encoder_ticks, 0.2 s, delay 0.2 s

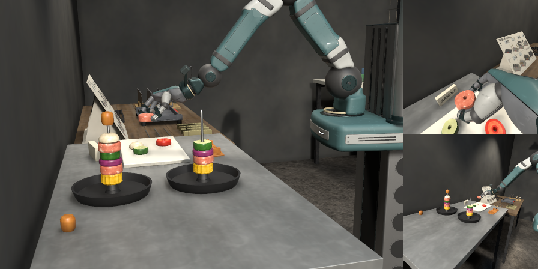R joints -1 26 116 -22 64, 691 51 963, 55 55 -63, 71 -70 0, 29, tips 15 16 124, 15 75 125, 6 44 63. Torso joints 569. Base. Camera 536 1433 1200, -1 -98 -21, -100 2 -3
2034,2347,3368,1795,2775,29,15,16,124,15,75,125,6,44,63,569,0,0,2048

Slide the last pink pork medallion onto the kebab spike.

1940,2264,3427,1821,2776,14,16,26,123,16,65,124,6,45,63,569,0,0,2048
